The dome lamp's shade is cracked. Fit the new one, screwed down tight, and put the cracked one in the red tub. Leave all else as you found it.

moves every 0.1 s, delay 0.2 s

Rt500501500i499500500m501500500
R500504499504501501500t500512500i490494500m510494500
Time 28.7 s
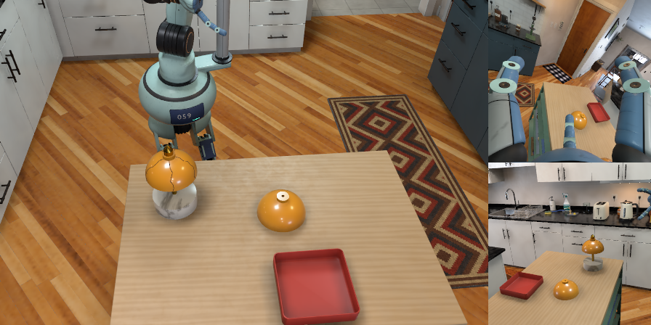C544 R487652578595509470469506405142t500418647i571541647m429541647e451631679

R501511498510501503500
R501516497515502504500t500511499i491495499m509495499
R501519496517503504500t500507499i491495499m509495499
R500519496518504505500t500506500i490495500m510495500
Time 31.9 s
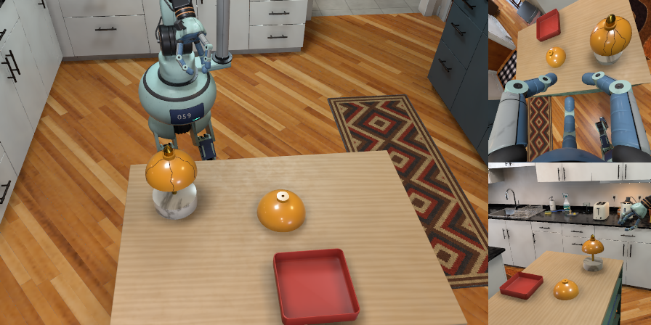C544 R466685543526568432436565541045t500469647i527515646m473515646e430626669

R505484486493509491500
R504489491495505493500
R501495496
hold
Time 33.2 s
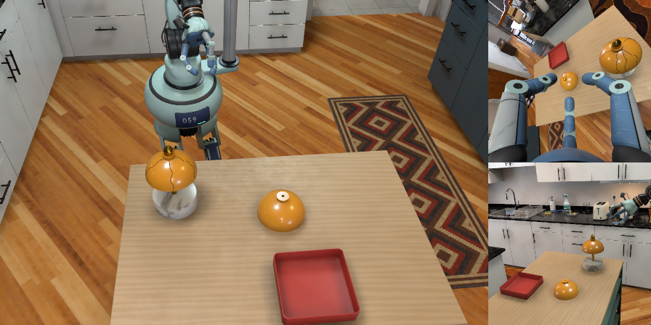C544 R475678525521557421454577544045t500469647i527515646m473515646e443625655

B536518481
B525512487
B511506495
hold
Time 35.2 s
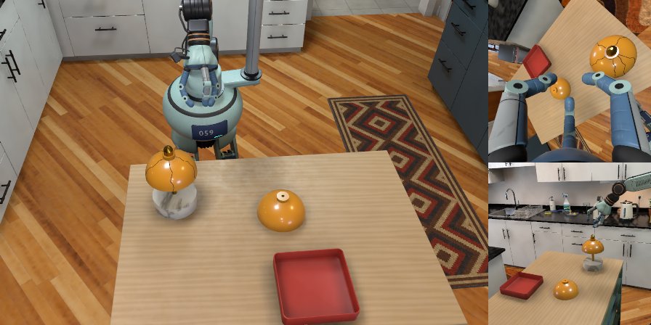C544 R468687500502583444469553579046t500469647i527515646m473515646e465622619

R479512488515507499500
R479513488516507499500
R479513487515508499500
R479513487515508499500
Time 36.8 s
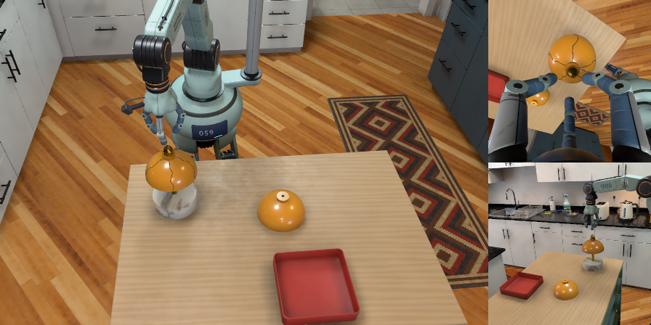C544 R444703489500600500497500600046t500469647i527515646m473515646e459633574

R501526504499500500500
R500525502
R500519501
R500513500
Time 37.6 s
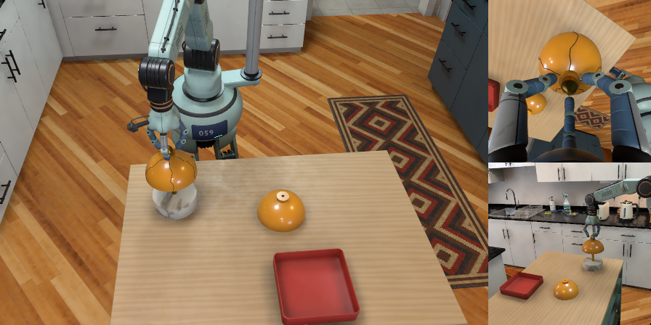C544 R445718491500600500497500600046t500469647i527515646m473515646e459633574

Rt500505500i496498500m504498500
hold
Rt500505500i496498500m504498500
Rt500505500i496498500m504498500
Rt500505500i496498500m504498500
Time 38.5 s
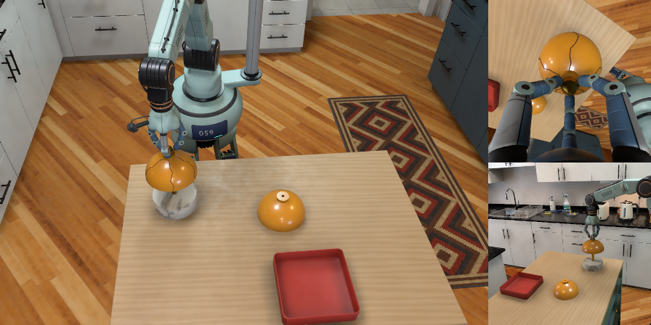C544 R445718491500600499497501600028t500479647i519511647m481511646e459633574

Rt500499499i498499500m504497500
Rt500505498i497498498m503498498
Rt500510497i492495496m507496496
Rt500513496i488493494m511494494
Rt500510497i491495496m509495496
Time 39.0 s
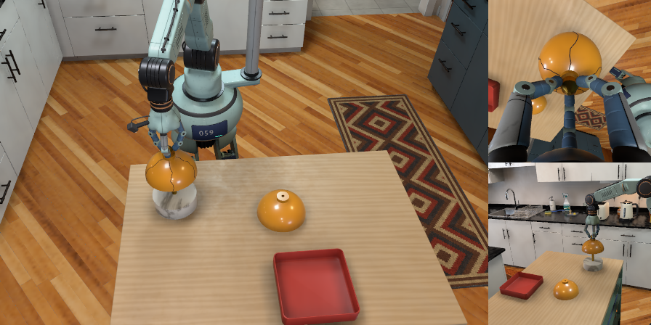C544 R445718491500600499497501600024t500480647i517510646m483510646e459633574

hold
Ri491494496
Rt500510496i490493495m510494495
Rt500511495i488492494m511493494
Rt500512494i487491493m512492493
R500500501500499500500t500513494i486491492m514491492
R500499501500495500500t500514494i485490492
R499499501501490500500i485490491m514491492
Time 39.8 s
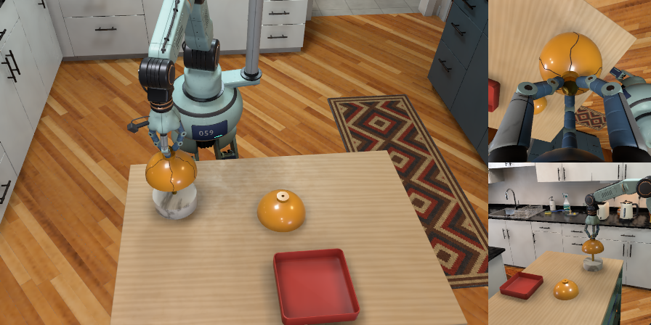C544 R445718490500600499496501600022t500481647i517510646m484510646e459633574

R499499501501482500500
R500499501500473500500
R500499501500460501500
R500499501500450501500
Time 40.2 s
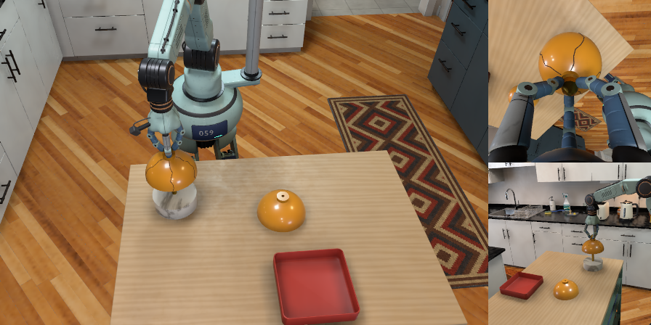C544 R445718490500600500470500595021t500481647i516510646m483508646e459633573

R500499501500445501500i486489492m516493492
R500499501500444501500
R500499501500445501500
R500499500500445501500
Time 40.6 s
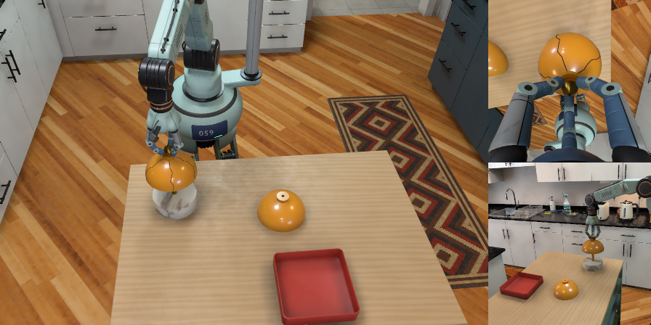C544 R445718491500600500411500546021t500482647i516510646m484509646e459633574

R499499500500445501500
R500499500500445501500
R500499500500445501500
R500499500500445501500
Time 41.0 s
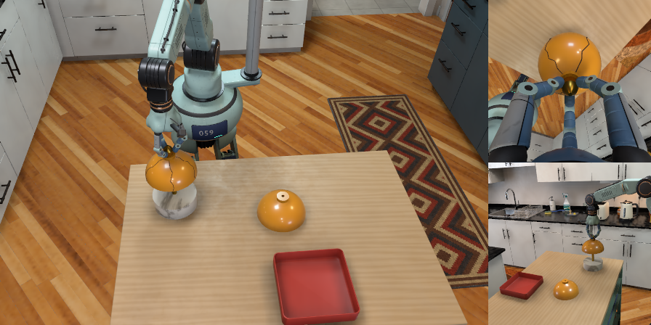C544 R445718491500600500406500465021t500482647i517510646m484509646e459633573

R500499500500445501500
R500499500500444501500
R500499500500444501500i486487491
R500499500500445501500
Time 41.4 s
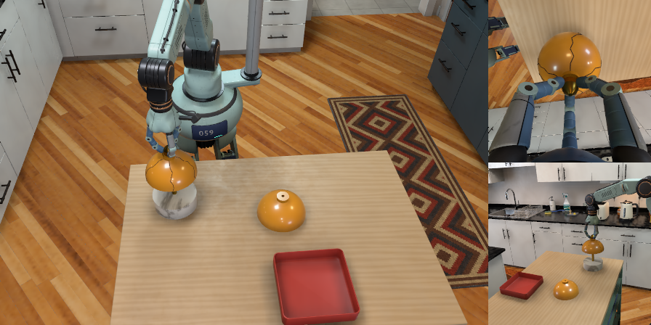C544 R444718491500600500464500407021t500482647i516511646m484509646e459633573

R501499500500445501500
R501499500500445501500
R501499500500445501500
R501499501499445501500
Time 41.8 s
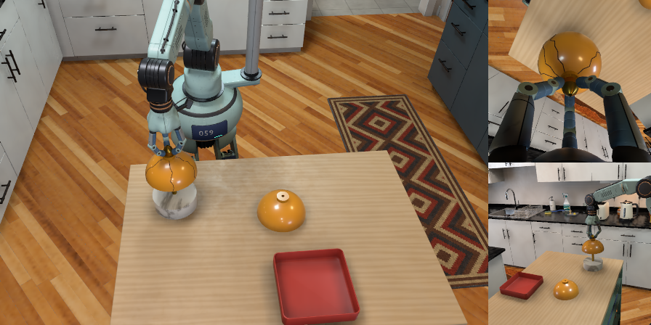C544 R444718491500600501544501410021t500482647i516510646m484509646e459634573

R501499501499445501500
R501499501500445501500
R501499501500445501500
R501499501500445501500
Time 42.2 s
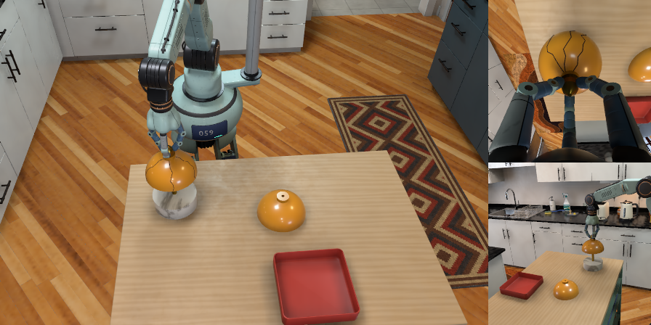C544 R444718490499600500596501473021t500482647i516510646m483509646e459633573

R500499501500445501500
R500499501500445500500
R500499501500444500500
R500499501500447501500m516494492
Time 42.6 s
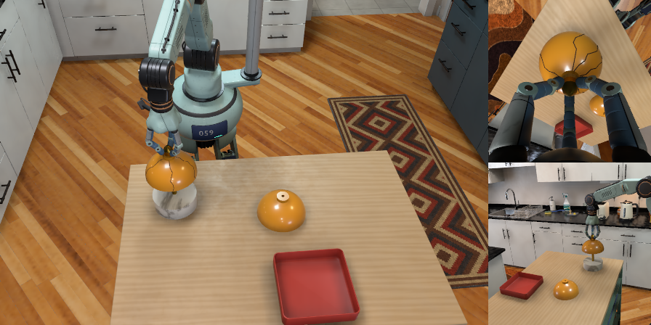C544 R444718490500600500585500553021t500482647i516510646m484509646e459633573

R500499501500460501500
R500499501500475500500
R500499501500488500500
hold
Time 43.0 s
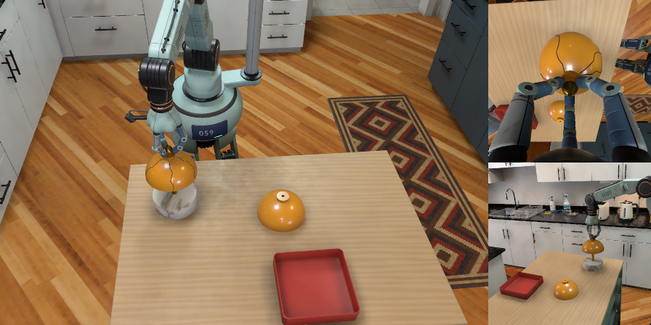C544 R445718490500600500539500592021t500482647i516510646m484509646e459633573

hold
R500499501500503500500t500510495i490490494m512495494
R500499501500508500500t500504498i496497498m504498498
R499499501500518500500t500499500i501501500m499500500
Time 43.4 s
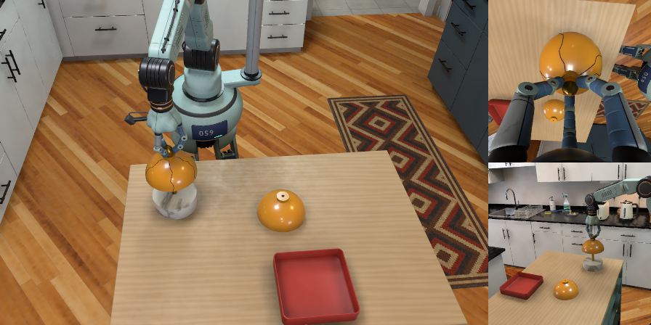C544 R445718490500600499538501592021t500482647i517510646m484509646e459633574

R499499501500529499500t500497500i502502500m497501500
R500499501500542499500t500496500i504503500m496502500
R500500501500551499500t500495499i505503500m495503500
R500500500500555499500i502501500
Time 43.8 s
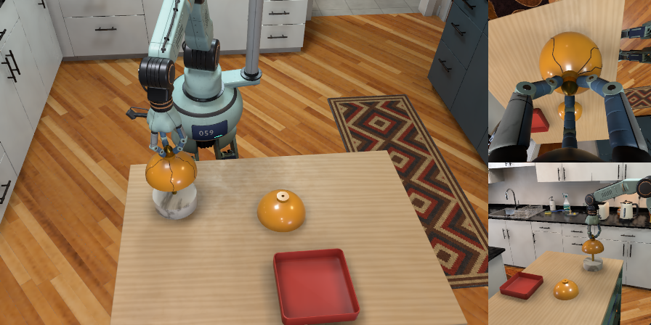C544 R445718491500600499573501569028t500478647i519511646m481511646e459633574

R500500500500556499500t500498499m498501500
R500500500501555499500
R500500500500555499500t500501500
R500500499500555499500
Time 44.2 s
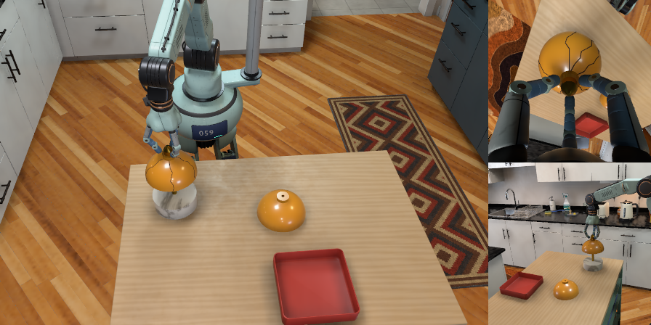C544 R445718491500600500600500493034t500474646i521512646m478513646e459633574

R500500500500556499500
R500500500500555499500
R500500500500555499500
R500500500500556499500
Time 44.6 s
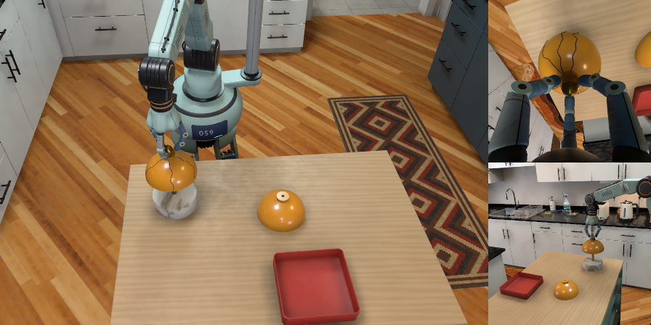C544 R445718491500600500562500421034t500475646i521512646m478513646e459633573

R500500500500556499500
R500500500500555499500
R500500500500555499500
R500500500500555499500
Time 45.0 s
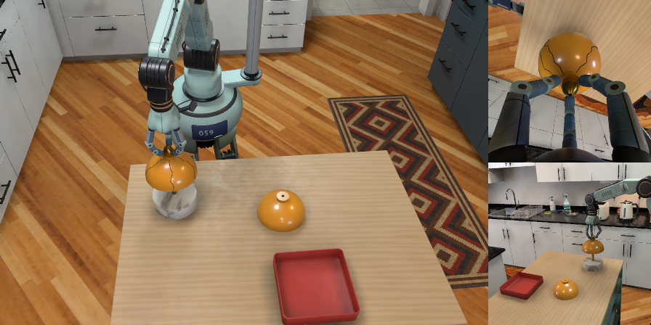C544 R445718491500600500483500401034t500475646i521512646m478513646e459633573

R500500500500556499500
R500500500500556499500
R500500500500555499500
R500500500500555499500
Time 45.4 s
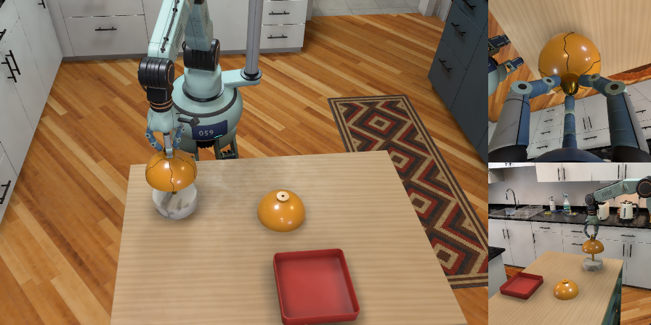C544 R445718491500600500415501447034t500475646i521512646m478513646e459633573

R500500500500555500500
R500500500500555500500
R500500500500556499500
R500500500500555499500
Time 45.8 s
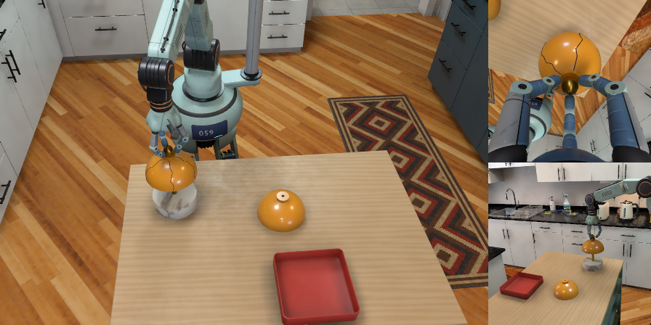C544 R445718491500600500404500527034t500475646i521512646m478513646e459633573

R500500500500555499500
R500500500500556500500
R500500500500553500500
R500500500500540499500
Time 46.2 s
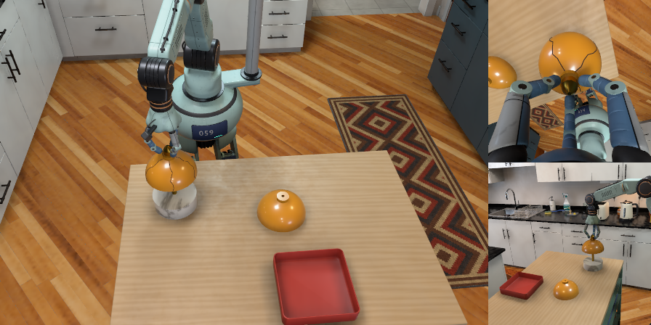C544 R444718491500600500456500590034t500475646i521512646m478513646e459633573

R500500500500525500500
R500500500500512500500
R500500500500504500500
R500500500
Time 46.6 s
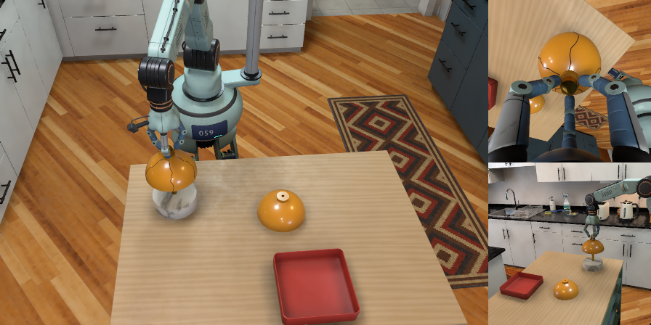C544 R445718491500600500497500600034t500475646i521512646m478513646e459633573

hold
R500500500500499500500t500504500i496498500m504498500
R500500500500497500500
R500500499500493500500t500504500m504498500
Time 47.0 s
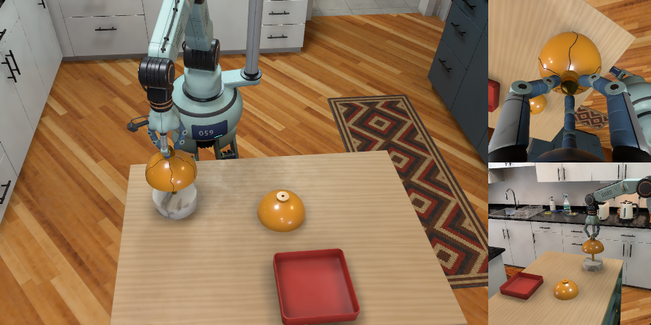C544 R445718491500600500497500600032t500476646i521512646m478513646e459633573

R500500499500482500500t500499500i496498500m504498500
R500500500500470500500t500499500i496498500m504498500
R500500500500458501500i501500500m504497500
R500500500500450501500t500504499i497497498m503498498
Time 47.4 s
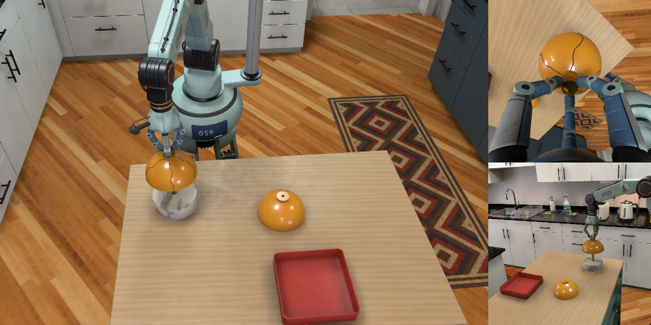C544 R445718491500600500470500596026t500478646i517511647m482510647e459633573

R500500499500445501500t500508497i492494495m508496495
R500500499500445500500t500511496i486491493m513493493
R500499500500445500500t500510496m513494493
R500499500500445501500i488490493m513494493
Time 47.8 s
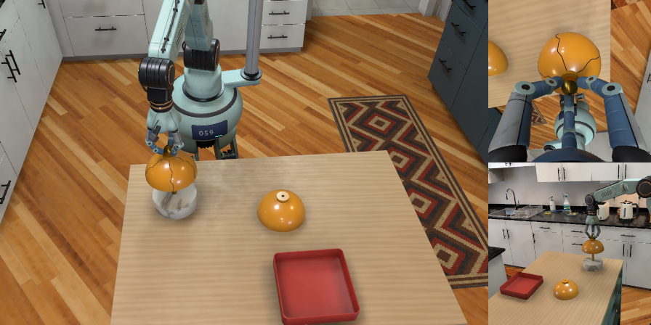C544 R445718491500600500411500546023t500480646i516512646m483509646e459633573

R501499500500445501500
R501499500500445500500
R500499500500444500500
R500499500500445501500
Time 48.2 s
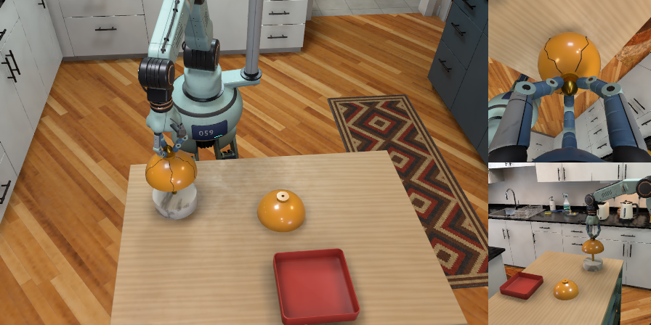C544 R444718491500600500406500465022t500481646i516512646m483508646e459633573

R501499500500445501500
R501499500500445501500
R501499500500445501500
R501499500500444501500
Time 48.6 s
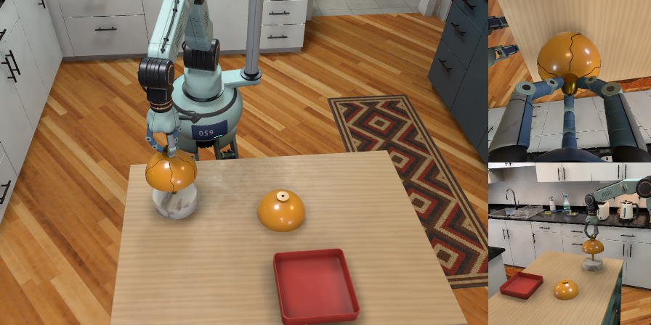C544 R444718490500600500463500407022t500481646i516511646m483508646e459633573

R501499500500444501500m514495493
R500499500500445501500
R500498501500445501500
R501498501500444501500
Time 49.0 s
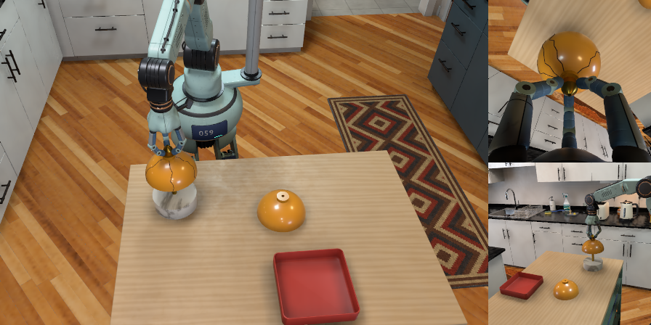C544 R444718490500600500544500410022t500481646i516511646m483508646e459633573

R501499500500445501500
R500499501500444501500
R500498501500445501500
R500499501500445501500
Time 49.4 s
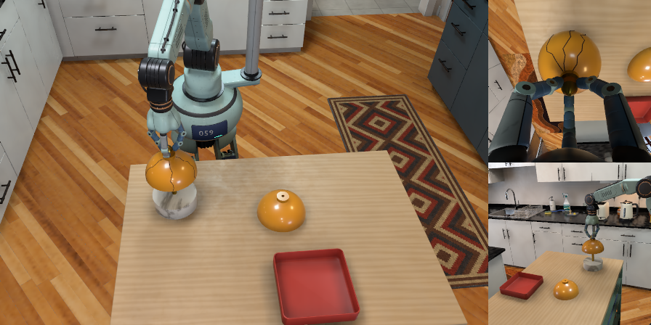C544 R445718490500600500596500473022t500481646i516511646m483508646e459633573

R500499501500445501500
R500498501500445501500
R500499500500445501500m514496494
R500498500499447501500
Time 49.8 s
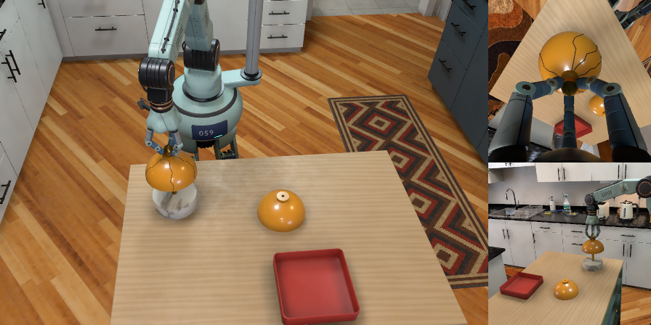C544 R445718490500600500585500553022t500481646i516511646m483508646e459633573

R500497500499460500500
R500496500500475500500
R500496500500487500500
hold
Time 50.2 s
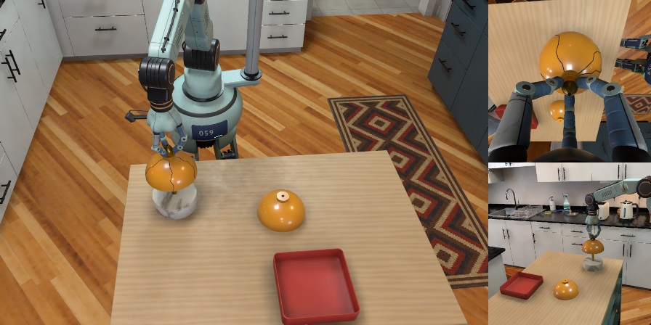C544 R445718490500600500540500592022t500481646i516511646m484509646e459633573

hold
R500498501500503500500t500507497i490493495m510496495
R500499501500508500500t500502499i497497499m503499499
R500499500500519500500t500499500i501501500m499501500
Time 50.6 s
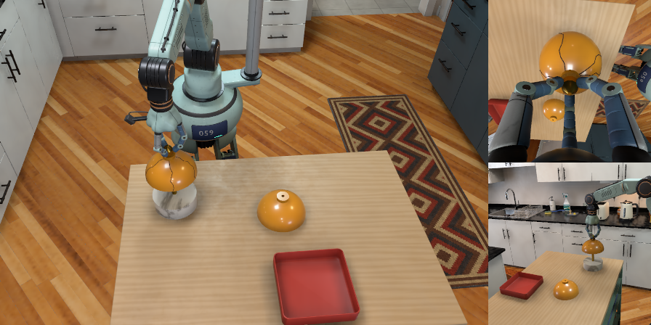C544 R445718490500600500538500593022t500480646i516511646m484509646e459633573

R499499500500530500500t500497500i502502500m497502500
R499500501500541499500t500497500i502502500m497501500
R500500501500550499500
R500501500500555499500t500499500
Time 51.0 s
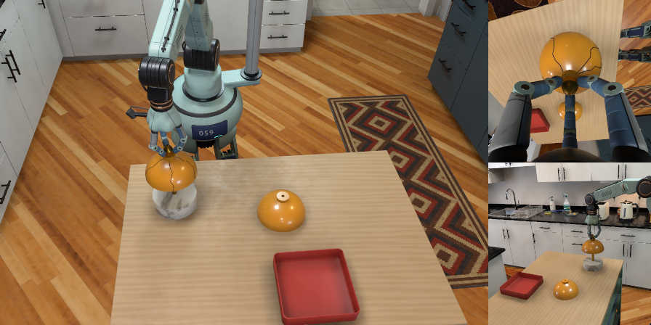C544 R445717491500600500573500569028t500478646i519512647m482511646e459633573

R500501499500556499500
R500500500500555499500i501500500m498501500
R500500500500555499500t500499500i502500500
R500500500500555499500
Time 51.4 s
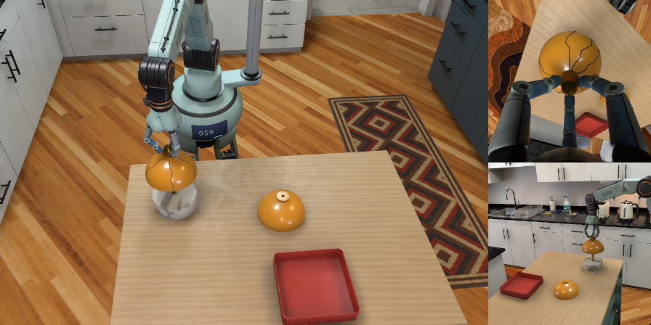C544 R445717490500600500600500493030t500477646i520513647m481511646e459633573

R500500500500555499500
R500500500501555499500
R500500500501556499500
R500500500500555499500
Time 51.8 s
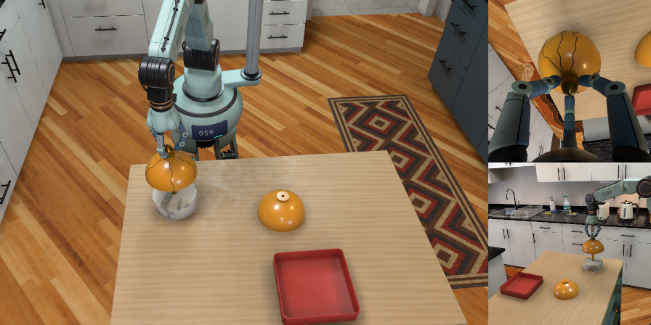C544 R445717491500600500561500421033t500476646i521513647m479512647e459633573

R500500500500555499500
R500500500500556499500
R500500500500555499500
R500500500500555500500
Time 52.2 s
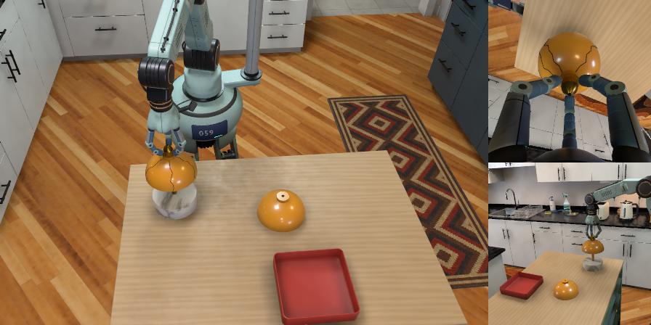C544 R445717490500600500483500402033t500476646i521513647m479512647e459634573

R500500500500556500500
R500500500500555499500
R500500500500555499500
R500500500500556499500
